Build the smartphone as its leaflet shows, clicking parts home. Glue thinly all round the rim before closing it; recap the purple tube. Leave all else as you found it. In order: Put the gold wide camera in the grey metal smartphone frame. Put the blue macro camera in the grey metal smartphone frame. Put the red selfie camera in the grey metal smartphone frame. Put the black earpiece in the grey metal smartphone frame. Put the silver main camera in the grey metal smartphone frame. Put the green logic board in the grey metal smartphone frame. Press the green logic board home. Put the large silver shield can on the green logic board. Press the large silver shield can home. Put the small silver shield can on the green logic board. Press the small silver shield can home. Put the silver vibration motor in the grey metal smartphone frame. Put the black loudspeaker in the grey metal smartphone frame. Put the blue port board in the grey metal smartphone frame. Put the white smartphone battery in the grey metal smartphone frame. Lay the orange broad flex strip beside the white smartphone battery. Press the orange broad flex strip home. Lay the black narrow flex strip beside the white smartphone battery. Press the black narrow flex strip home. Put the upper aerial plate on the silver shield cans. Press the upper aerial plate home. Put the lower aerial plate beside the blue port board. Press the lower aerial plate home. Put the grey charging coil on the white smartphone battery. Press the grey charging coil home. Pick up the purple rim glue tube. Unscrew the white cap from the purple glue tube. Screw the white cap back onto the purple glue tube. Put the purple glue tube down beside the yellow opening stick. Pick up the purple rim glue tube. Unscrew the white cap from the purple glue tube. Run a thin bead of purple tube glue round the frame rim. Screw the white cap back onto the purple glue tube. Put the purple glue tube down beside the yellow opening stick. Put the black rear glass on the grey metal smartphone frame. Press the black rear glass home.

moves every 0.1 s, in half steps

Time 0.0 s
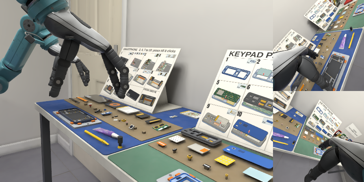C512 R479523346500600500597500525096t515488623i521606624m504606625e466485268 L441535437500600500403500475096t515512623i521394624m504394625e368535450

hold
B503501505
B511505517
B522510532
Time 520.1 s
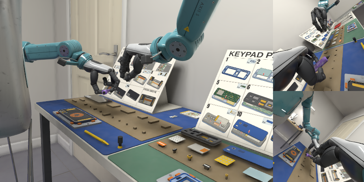C512 R494522409464581547448441562000t516539623i524554626m505554625e527450321 L477544438529594485406531511008t518470607i519438608m506455563e371508470

R494486537517470492500 L506498495468478503500
R484494542516470484500i499496499 L506498495468478503500
R480498542514472482500t500509497 L506498495468476501500
R482502536514472482500 L506500495468476501500
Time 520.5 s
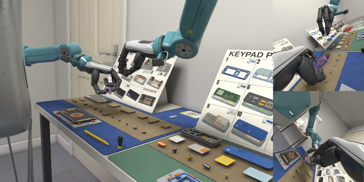C512 R492520417461579548431440541000t516539624i525554626m505554625e526451333 L478543436532589468405529488008t518470607i519438608m506455563e369512467

R485504528514472482500t500507497 L505498493468478501500
R492504517514472482500t500508497 L505498493470478501500
R495504509514470480500t500506498 L503500494470478501500
R496504504514470480500t500505499i499497499m501497499 L503500494468476503500
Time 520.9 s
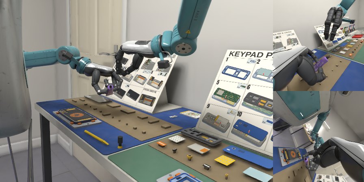C512 R490521421461579548417447519000t516539624i525554626m505554625e524451342 L479542434537581454409523467008t518470607i519438608m506455563e368517461

R498504504514470482500 L506500495468476503500
R498504504514472482500t500506498 L506500495468478501500
R496504504514472482500m500496498 L503500494468478501500
R496504504514470480500 L503500494470478503500
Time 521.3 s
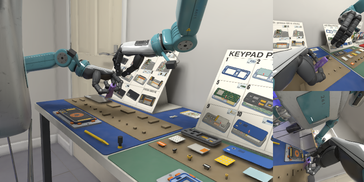C512 R489522422461578548410457496001t516539624i525554626m506555625e522451348 L481542433544569443415512448008t518470607i519438608m506455563e366522454

R498506504514470480500 L503500494474480503500
R498506504512472483500 L504500496480486500500
R498504504510476485500 L502500498486490499500
R498502502509482489500 L502500498492494501500
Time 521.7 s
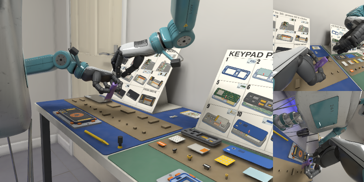C512 R489523423461579548408470474001t516538624i525554626m506555625e518447356 L481542432551560438422502438008t518470607i519438608m506455563e366525449

R498502502507488491500
R500502500504494496500 L500500500
hold
R500500500
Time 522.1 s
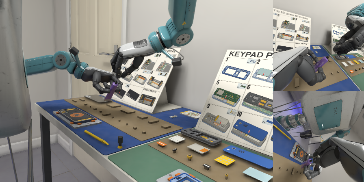C512 R488523423461579548409475468001t516538624i525554626m506555625e517446358 L481542432551560438422501437008t518470607i519438608m506455563e366525448

hold
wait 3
R500506504506490497500
R501512508510482495500
R497516510508484495500
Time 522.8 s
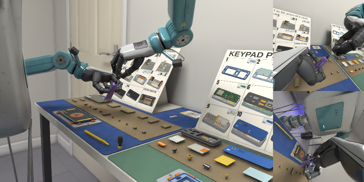C512 R488524424459577548411477461001t516538624i525554626m506555625e515447360 L481542432551560438422501437008t518470607i519438608m506455563e366525448

R495514511
R493514509
R495512507
R496508504
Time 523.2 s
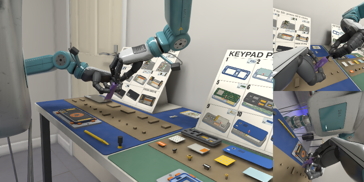C512 R487527426458577548412479458001t516538624i525554626m506555625e514450363 L481542432551560438422501437008t518470607i519438608m506455563e366525448

Rt501506498
hold
hold
R500500502
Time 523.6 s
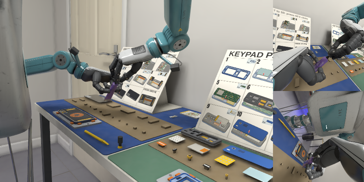C512 R487527426459577548412479458001t516538624i525554626m506555625e514450363 L481542432551560438422501437008t518470607i519438608m506455563e366525448

R498502502
R496504502500502500500
R496506502
R498506502
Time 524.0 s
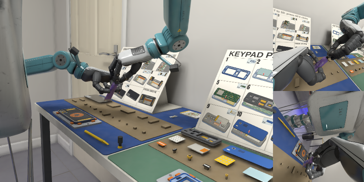C512 R487528426459577548411479459001t516538624i525554626m506555625e514451363 L481542432551560438422501437008t518470607i519438608m506455563e366525448

R498504502
R498504502
R498504504t500507498
R500500500t501508497i498496498m499495498 L500500500
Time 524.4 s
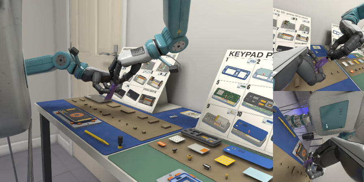C512 R486528427459577548411479459001t516538624i525554626m506554625e513451364 L481542432551560438422501437008t518469606i519438608m506455563e366525448

Rt501509497
Ri498495498
Rt500509497
hold
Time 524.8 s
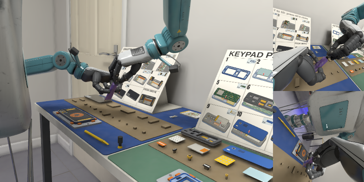C512 R486528427459577548411479459000t516539624i524555626m505554624e513451364 L481542432551560438422501437008t518469607i519438608m506455563e366525448

hold
Rt500506499i499496499m501497499
hold
R500502502502498500500
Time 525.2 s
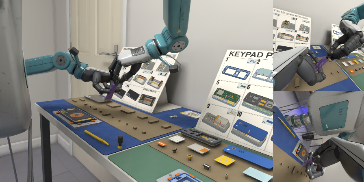C512 R486528427459577548411479459001t516538624i524555626m506554625e513451364 L481542432551560438422501437008t518469607i519438608m506455563e366525448

R498504502
hold
R498504502t500508497i499495498m499496498
R500500500t500509496i499494498m499495497 L500500500
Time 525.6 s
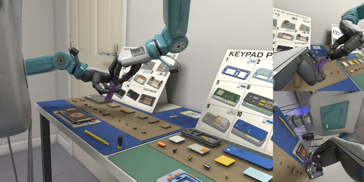C512 R486529427459577549412479458001t516539624i525554626m506554625e513452364 L481542432551560438422501437008t518469606i519438608m506455563e365525448

hold
hold
Ri498496498
hold
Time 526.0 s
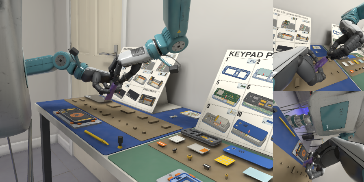C512 R486529427459577549412479458000t516539624i525554626m505553624e513451364 L481542432551560438422501437008t518469607i519438608m506455563e365525448

hold
Rt500506498i499497499m500498499
Rt500501500i500499500m500499500
R500500498t500499500i501500500m500501500
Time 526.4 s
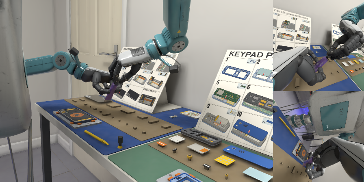C512 R486529427459577549412479458001t516538624i525555626m505554624e513451364 L481542432551560438422501437008t518469607i519438608m506455563e365525448

Rt500498500i500501500m500501500
Rt500498500i500502500m500502500
Rt500498500i500503500m500503500
Rt500495500i501509500m500507500
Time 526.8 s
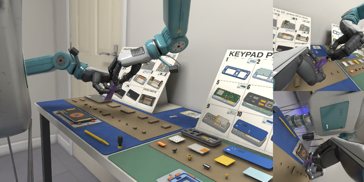C512 R486529427459577549412479458005t516536624i525557626m505556624e513451364 L481542432551560438422501437008t518469607i519438608m506455563e365525448

Rt499496500i500508499m501508500
Ri499505500m501505501
Rt499498500i498501500
Ri499499500
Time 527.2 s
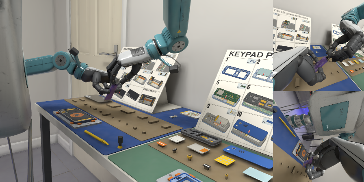C512 R486529427459577549412479458016t515532624i525564626m506563625e513451364 L481542432551560438422501437008t518470607i519438608m506455563e365525448

hold
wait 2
R500502500
R498504502498502502500
R496504502
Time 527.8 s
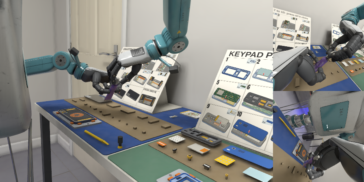C512 R486529427458577549412479458017t515531624i524563625m506563625e513452364 L481542432551560438422501437008t518470607i519438608m506455563e365525448

hold
hold
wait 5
Rt500502500i500497500m500496500 Lt501493497i501509496
Rt500504500i500495500m500495500 Lt501489494i502513493m500500501
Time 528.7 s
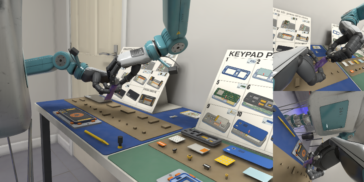C512 R486529427458577548412478459016t515531624i524562625m506562625e513452364 L481542432551560438422501437008t518469607i519438608m506455563e365525448

Rm500495500 Lt501488494i502514493
Rt500503501i500495500m500495500 Lt501487494
Rt500503501i500495500m500495500 Lm500500499
Rt500504500i500495500m500499499
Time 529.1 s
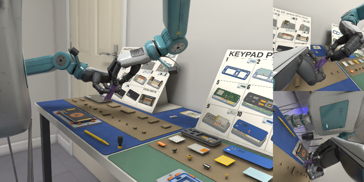C512 R486529427458577548412478459007t515535625i524556625m506557626e513452364 L481542432551560438422501437008t518469606i518438608m506455563e365525448

Rt500500499i500495500m500500499
Rt500507498i499498499m500495498
Rt501515495i498495497m499491496
Rt502519494i498494497m499490496
